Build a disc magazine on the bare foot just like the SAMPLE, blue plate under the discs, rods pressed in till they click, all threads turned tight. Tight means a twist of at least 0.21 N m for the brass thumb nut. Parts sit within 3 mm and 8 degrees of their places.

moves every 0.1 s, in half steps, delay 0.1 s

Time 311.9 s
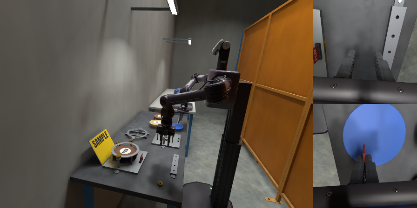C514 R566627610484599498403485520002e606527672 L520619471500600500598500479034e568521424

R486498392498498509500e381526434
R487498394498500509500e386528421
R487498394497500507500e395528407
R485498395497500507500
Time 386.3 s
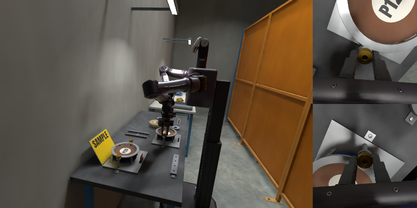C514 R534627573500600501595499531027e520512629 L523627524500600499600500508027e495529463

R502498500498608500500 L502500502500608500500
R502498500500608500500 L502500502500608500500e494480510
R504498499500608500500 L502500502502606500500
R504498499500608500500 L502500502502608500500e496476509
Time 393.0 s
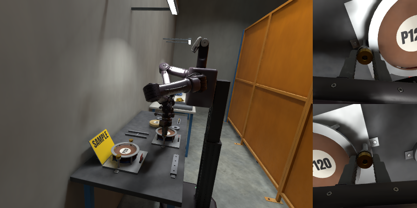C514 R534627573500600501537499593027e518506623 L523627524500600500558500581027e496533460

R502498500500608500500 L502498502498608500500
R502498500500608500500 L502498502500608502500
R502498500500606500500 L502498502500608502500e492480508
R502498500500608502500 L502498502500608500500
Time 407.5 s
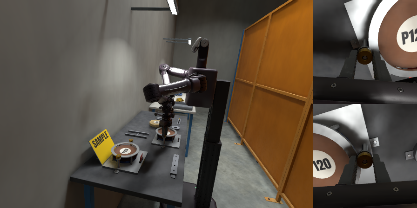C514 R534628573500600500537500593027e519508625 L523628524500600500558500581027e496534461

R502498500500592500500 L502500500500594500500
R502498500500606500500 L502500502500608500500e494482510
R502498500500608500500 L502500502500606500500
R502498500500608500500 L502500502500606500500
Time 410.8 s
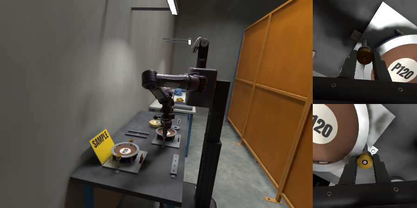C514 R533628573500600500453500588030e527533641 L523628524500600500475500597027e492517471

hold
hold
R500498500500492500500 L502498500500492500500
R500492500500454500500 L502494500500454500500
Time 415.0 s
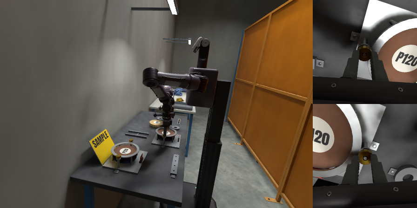C514 R534626573500600500479500598020e528534642 L523626524500600500503500600020e492514472

L500510498
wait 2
R498504500 L500504498
R498498500500492500500e493480495 L500498498500492500500
R498496500500456500500e487464488 L500496498500456500500
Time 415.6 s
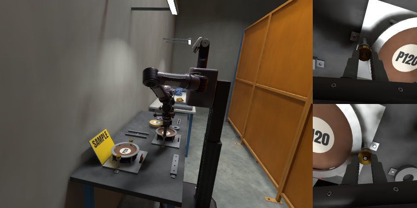C514 R534626573500600500480500598020e528533641 L523626524500600500503500600020e492514472

R502494500500416500500 L502494500500418500500
R504494499500400500500 L506494499500402500500
R506496499500400500500e492476492 L504496501500400500500
R504498499500400502500 L502500502500398500500
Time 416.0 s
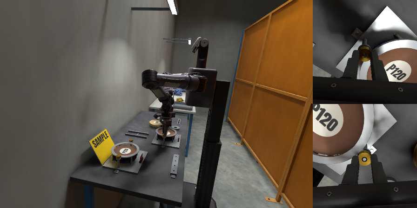C514 R533625573500600500433500574020e526527639 L523625524501600500453500588020e492517469

R502500500500398500500e498490498 L502500502500398502500e503516493
R500500500500398500500 L502500500500400502500
R500500502500400500500 L502500500500400500500
R502500500500400500500e494480491 L502500500500400500500
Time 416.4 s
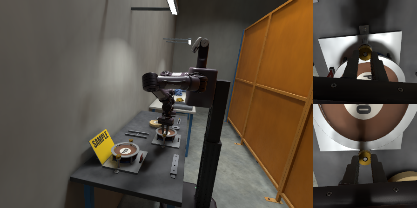C514 R533625573500600500400500506020e524524638 L523625524500600501404500530020e493521466

R502500500500400500500 L502500500500400500500
R504500499500400500500e494478489 L502500500500398500500
R502500500500406500500 L502500502500406500500
R502504500500442500500 L502504502500444500500
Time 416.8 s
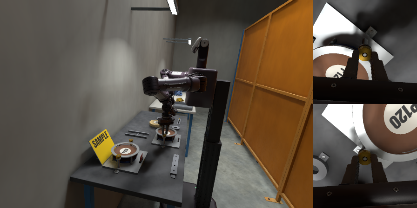C514 R534625573500600500425500434020e523519636 L523625524500600501411501453020e494525463

R502508500 L502508500500480500500
R502510502498498500500 L502508502
R502510502498508500500 L502510502498508500500
R502510502500546500500e503514503 L502510502500548500500e496492511
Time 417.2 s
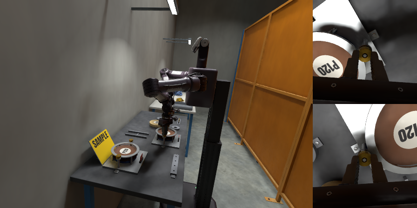C514 R534626572500600500444500417020e522518635 L523626524500600501427501432020e495527463

R502510502500588500500e504522509 L502510500500588500500
R504510499500604500500e507534515 L500510500500604500500
R503510497498608500500e510534516 L498510500500608500500
R501510496498610500500e511532512 L500510498500610500500
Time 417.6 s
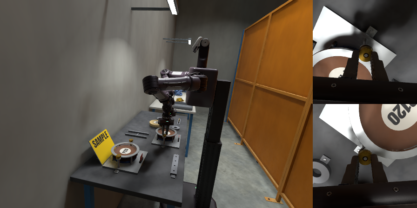C514 R534626573500600500410500457020e523521637 L523626524500600500402500480020e493523466

R501510496498610500500e511530512 L502510498500610500500
R499510494498610500500e507522505 L501510496500610500500
R498510492500610500500e502520502 L499510494500608500500
R498510492500610502500e503522503 L499510496500608498500
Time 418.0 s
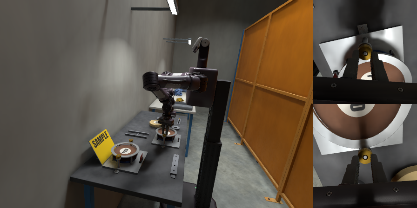C514 R534626574500600500407500537020e525526639 L523626524500600500419500559020e492519469

R499510494500602502500e506526507 L499510494500602500500
R497510497500564500500e505520505 L502510498500564500500
R496510499500524502500e502512500
Re500506500
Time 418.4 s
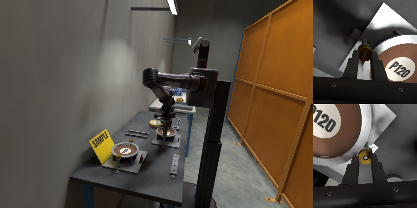C514 R534626573501600500451500587019e526529640 L523626524500600500474500596020e492515471

hold
R496506499 L502506500
R496492499 L502492500
R496472501500500502530 L502472498500502500531
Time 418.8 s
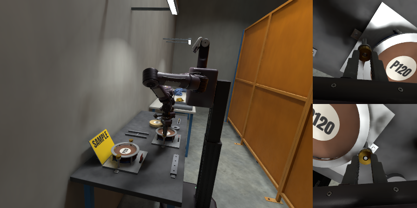C514 R534626573500600500453500588020e526529640 L523626524500600500475500597020e492515472

R499450506e501458512 L499450494
R499444516e505436515 L493444485500500500500
R492458541500500500500 L476456466
R482472565e556460568 L456472448500498500500e540494401
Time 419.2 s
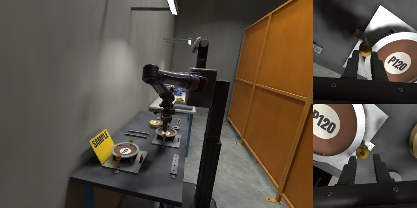C514 R533617575499600500453499588036e526521642 L521617522500600500475500597022e494508467

R475484583500488498500e574470576 L443484437500488500500e553516386
R472488588500474500500e581478570 L438488432500474500500e562526390
R476490585500462500500 L442490433500460500500e561520413
R478490576500452500500 L450492439498452500500e550512438
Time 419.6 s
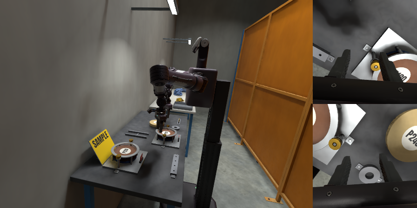C514 R527612592500600500444500583050e542514657 L510612509500600501466500594051e505509443

R484494559500456502500 L463492453498458500500e535506464
R490496539502468500500 L475494471498468500500
R494496522502482500500 L486498485498482500500
R499500506
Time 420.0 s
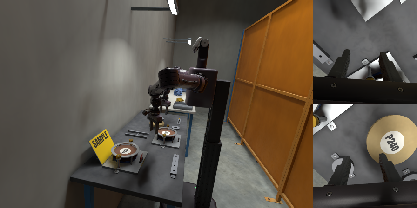C514 R523611605500600499422500562050e554512665 L501610499501600500438500579051e515511433

L502500500
hold
hold
hold
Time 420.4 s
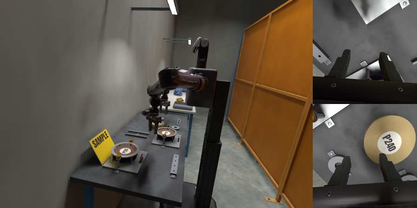C514 R523611606500600500420500560050e554512665 L500611498501600500437501577051e515511433

hold
hold
hold
hold
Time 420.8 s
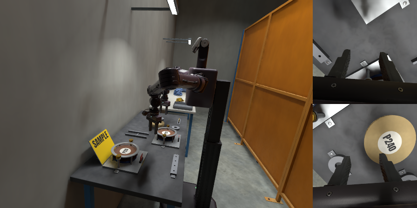C514 R523611606500600500420500560050e554512665 L500610498501600500437501577051e515511433

hold
hold
hold
hold
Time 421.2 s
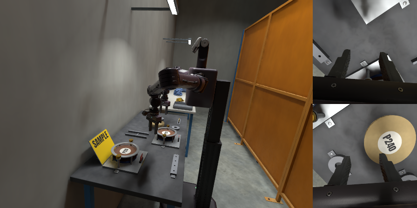C514 R523611606500600500420500560050e554512665 L500611498501600500437501577051e515511433

done
